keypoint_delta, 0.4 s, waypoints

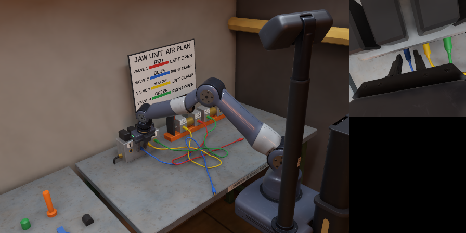R -219 801 1337, -21 94 26, 78 0 63, 32. Base. Camera 868, -3 43 90, 100 7 0

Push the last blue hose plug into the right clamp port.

R518469484499500489490500498
